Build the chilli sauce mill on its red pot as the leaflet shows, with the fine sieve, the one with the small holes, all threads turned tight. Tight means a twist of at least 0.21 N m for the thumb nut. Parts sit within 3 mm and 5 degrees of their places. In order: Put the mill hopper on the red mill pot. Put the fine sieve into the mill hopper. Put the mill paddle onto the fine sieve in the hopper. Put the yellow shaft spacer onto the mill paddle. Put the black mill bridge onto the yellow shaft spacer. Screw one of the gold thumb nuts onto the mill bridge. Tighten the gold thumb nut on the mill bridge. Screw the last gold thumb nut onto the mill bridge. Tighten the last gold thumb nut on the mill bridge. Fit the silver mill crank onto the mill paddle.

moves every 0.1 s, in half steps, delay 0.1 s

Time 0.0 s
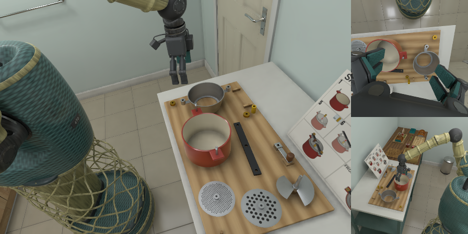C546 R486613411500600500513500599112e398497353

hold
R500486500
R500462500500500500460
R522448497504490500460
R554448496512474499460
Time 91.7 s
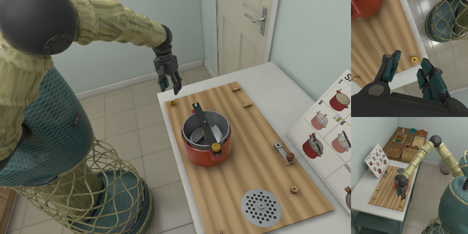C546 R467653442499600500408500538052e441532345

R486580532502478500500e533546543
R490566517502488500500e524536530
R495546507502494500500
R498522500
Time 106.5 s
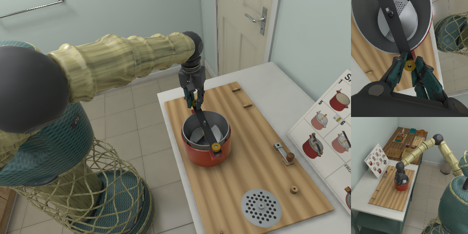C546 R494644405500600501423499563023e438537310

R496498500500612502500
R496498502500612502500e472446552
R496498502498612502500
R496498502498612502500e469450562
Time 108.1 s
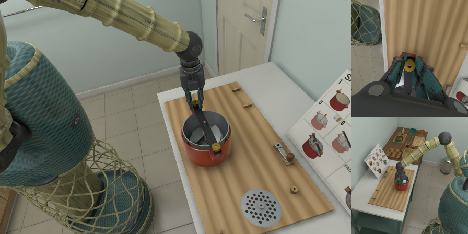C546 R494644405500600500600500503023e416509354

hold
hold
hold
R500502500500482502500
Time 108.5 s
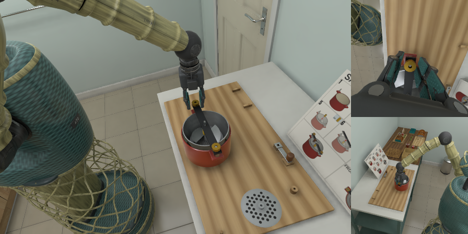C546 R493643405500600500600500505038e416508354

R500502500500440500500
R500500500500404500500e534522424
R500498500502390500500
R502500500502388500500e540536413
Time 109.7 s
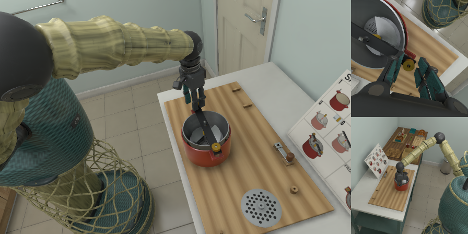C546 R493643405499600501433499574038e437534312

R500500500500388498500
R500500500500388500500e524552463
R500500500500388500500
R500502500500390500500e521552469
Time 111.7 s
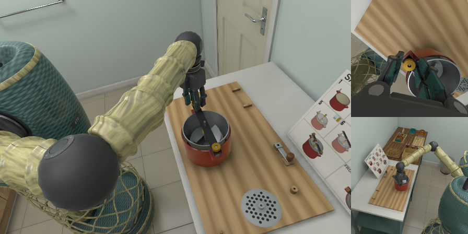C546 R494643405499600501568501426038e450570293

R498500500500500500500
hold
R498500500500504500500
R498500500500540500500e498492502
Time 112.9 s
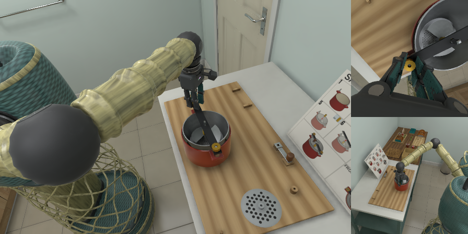C546 R494644405499600501425500434023e446555298

R498500500500606500500e486460520
R498500500500608502500
R498500500500610502500e483454526
R498500500498612502500
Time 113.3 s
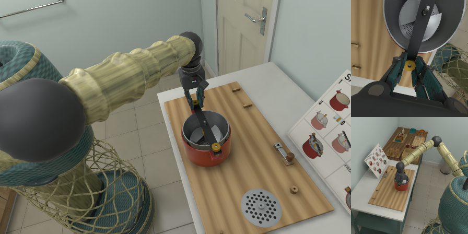C546 R494644405499600501400499497023e442546303

R498500500498612502500e480450537
R498500500498612500500e478452537
R496500500498612500500
R496500500500612502500e473446547
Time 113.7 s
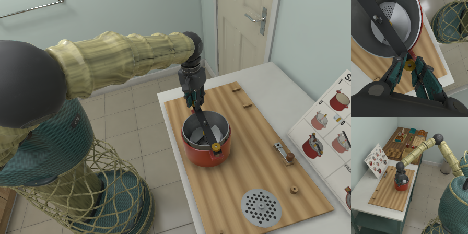C546 R494644405500600501439499579023e437535311

R496500502500612502500e472448552
R496500502498612502500e470448558
R496500502498612502500
R496500502498612500500e467448566
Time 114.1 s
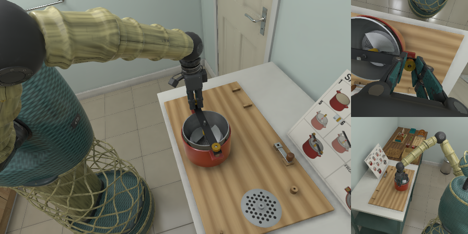C546 R494644405499600501507499600023e431524323

R496500502498612500500
R496500502500612502500
R496500502500612502500e463460579
R496500502498612502500
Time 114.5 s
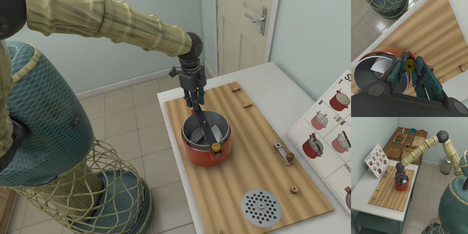C546 R494644405499600501579500562023e423514338

R496500502498612502500e462468589
R496500504498590500500
R496498504498546500500
hold
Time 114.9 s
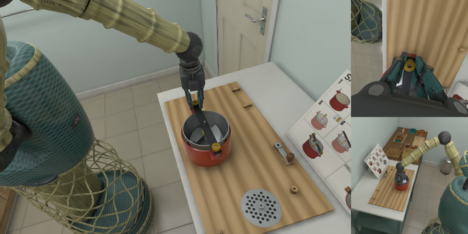C546 R494644405500600500600500504023e417509353

R496498502
hold
R496498502500500500515
hold
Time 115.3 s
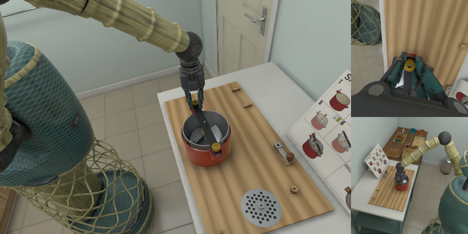C546 R494644405500600500600500503023e417509353

hold
hold
R500500500500478502500e513508474
R500500500500434500500
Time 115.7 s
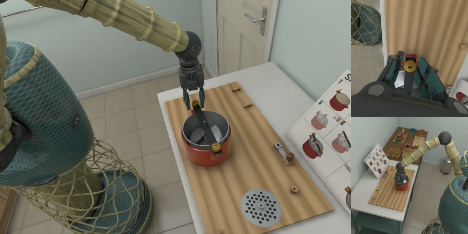C546 R493644405499600500599501516038e417509351

R500502500502402500500e537528419
R500502498500390500500
R502500500500388500500e541540415
R500498502500388500500
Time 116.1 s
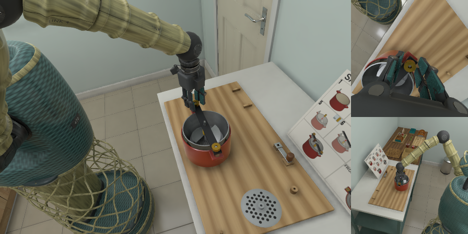C546 R493644405499600500564500577038e425516335

R500500500502388500500e536548423
R500500500502388500500e536552427
R500500500500388500500e535554434
R500500500500390498500
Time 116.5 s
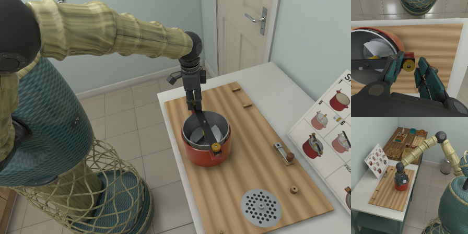C546 R493644405499600500476499597038e433527319

R500502500500390498500e530554446
R500500500500388500500
R500500500500388500500e527556455
R500500500500388500500
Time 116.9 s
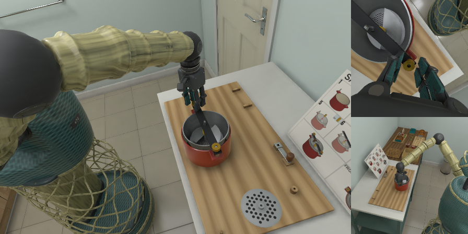C546 R493644405499600501412499548038e439538309

R498502500500390500500e524554465
R500500500500390500500
R500502500500388500500e521550471
R500500500500390500500
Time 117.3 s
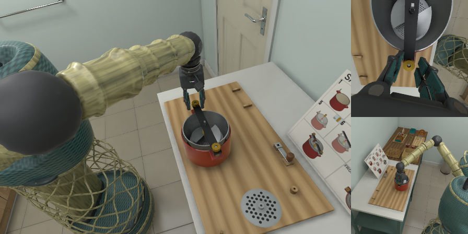C546 R493644405499600500403499477038e443549302

R500500500500394500500e517548476
R500500502500394500500
R500502500502394500500e514544480
R500500500502394500500e512542483
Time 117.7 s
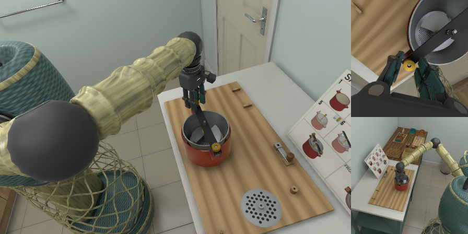C546 R494644405499600501448500415038e447558297

R498500500500394500500e512540484
R500500502500392498500
R500500502500392498500e511536489
R500500500500394500500
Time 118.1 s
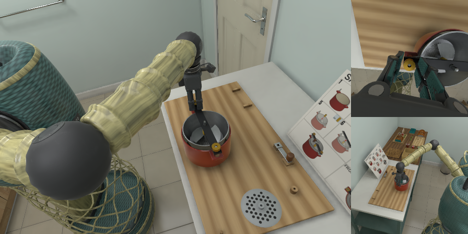C546 R493644405499600500534501406038e449566294

R500502498500400500500e509534491
R500500500500434500500
R498500502500474500500
hold
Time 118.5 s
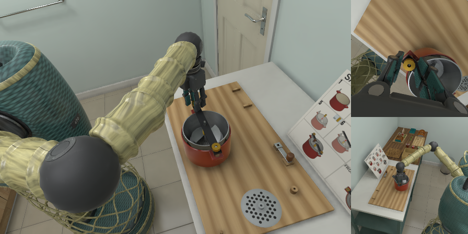C546 R494644405499600501568501426038e450571293

hold
R500500500500500500480
hold
hold
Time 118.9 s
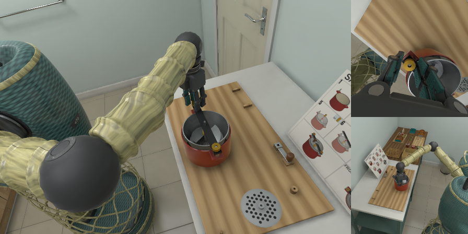C546 R494644405499600501568501427023e450570293

hold
R498500500500506500500
R498500500500540500494e498492502
R498500500500580500500
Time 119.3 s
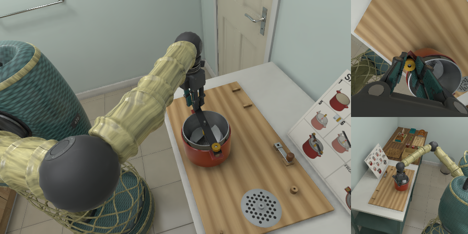C546 R493644405499600501559501419023e450570293

R498500500500602500500e491468509
R500500500500608502500
R500500500500608502500e491468513
R500500500498608500500
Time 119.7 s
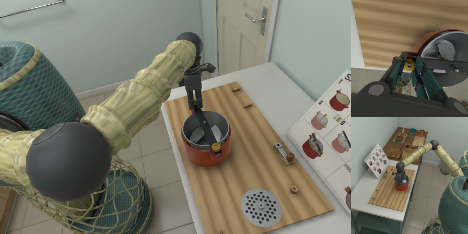C546 R493644405499600501486501401023e448563295

R498500500498608500500e488462516
R498500500498606500500
R498500500500606500500e488462517
R498500500500606502500
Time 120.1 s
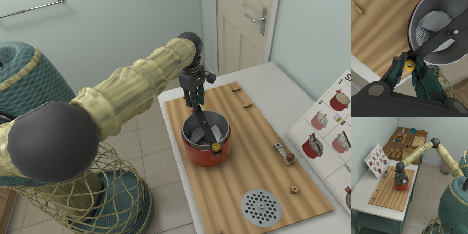C546 R494644405500600501419500441023e445554299

R498500500500608502500e485456524
R498500500498610500500
R498500500498612500500e482452532
R498500500498612502500
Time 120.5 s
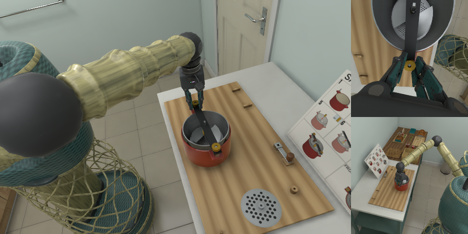C546 R494644405500600501402500518023e442544304

R498500500500612502500e480450537
R498500500498612502500
R498500500498612500500e475448545
R496500502498612500500
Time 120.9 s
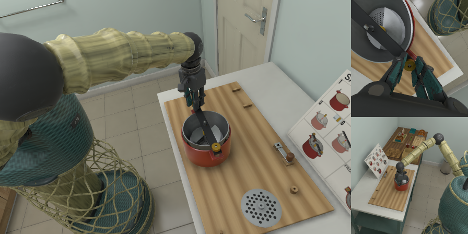C546 R494644405499600501448499585023e437533313

R496500502500612500500e470448554
R496500502500612502500
R496500502498612502500e469450564
R496500502498612502500
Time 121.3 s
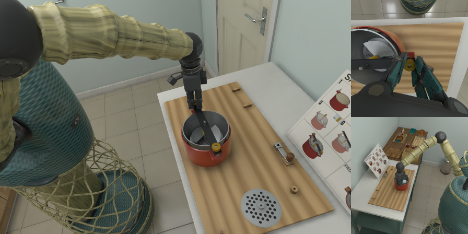C546 R494644405499600501528499596023e430522325

R496500502498610500500e464452575
R496500502498612500500
R496500502498612502500e463460583
R496500502498612502500
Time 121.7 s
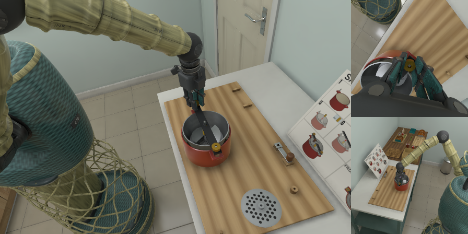C546 R494644405499600501590500544023e422513341

R496500502498590500500e468474572
R496500502498548500500
hold
hold
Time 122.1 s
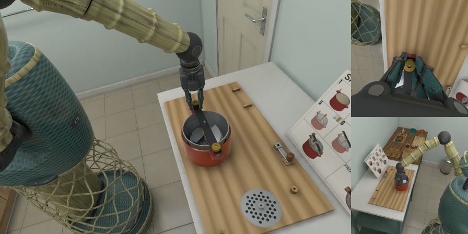C546 R494644405500600500600500503023e418510350

R496498502500498500515
hold
hold
hold
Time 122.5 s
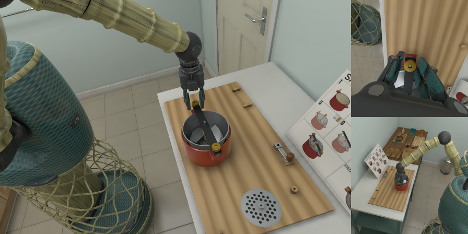C546 R493644405500600500600500504038e418510350

R500502500500494500500
R500502500500460500500
R500500500500418500500e529524434
R502498500502396500500
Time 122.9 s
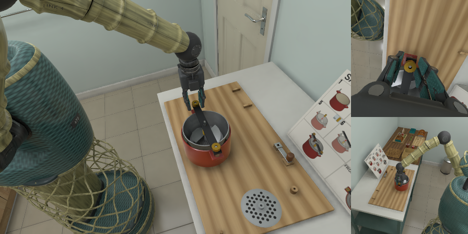C546 R493644405500600500594500533038e421512344

R502500498502392500500
R500500500500392500500e538540423
R498500502500394500500
R500500500500394500500e536548429
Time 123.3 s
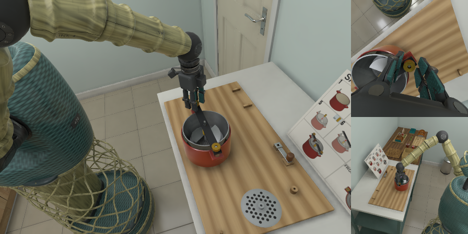C546 R493644405499600501542500591038e429520328

R500500498500392500500
R500500500500392500500e531552440
R500500502500392500500
R500500500500392500500e529554450
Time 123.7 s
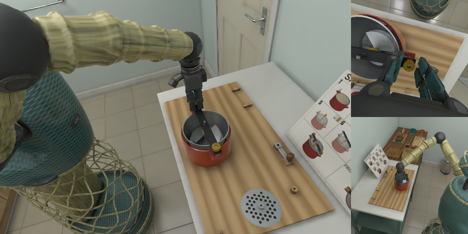C546 R493644405499600500454499589038e436531315

R500500500500392500500
R500502500502394500500e525554457
R500500502502394500500
R500500500500392500500e520550465
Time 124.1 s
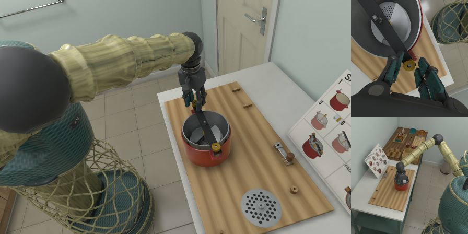C546 R494644405499600501408499538038e441542306

R498500500500392498500
R498502500500392500500e519550472
R500500502500392500500
R502502502500392500500e518546478
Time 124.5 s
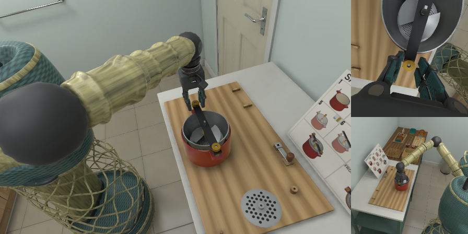C546 R494644405499600500413499451038e445552300

R500500500500392500500
R498500500500392500500e514544480
R498500500502392500500
R500502500500392500500e512542484
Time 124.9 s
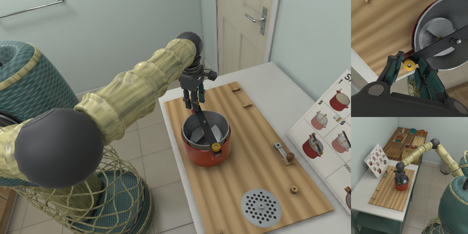C546 R493644405499600501466500406038e448561296

R500500500500398498500
R500500502500432500500
R500500502500474500500e504512496
R500500500
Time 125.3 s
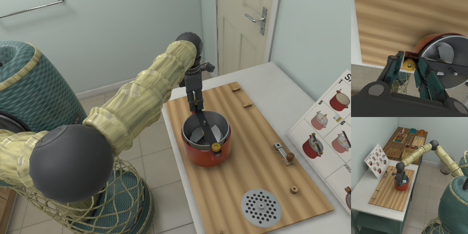C546 R494644405499600501515501401038e449566295

hold
R498498500500500500462
hold
R500500502
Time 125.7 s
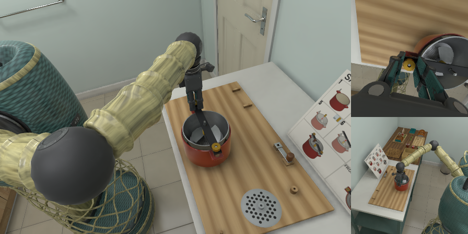C546 R493644405499600501515501401023e449566294

hold
R500500500500506500500
R500500500500540500500
R500500500500580500500e493476507
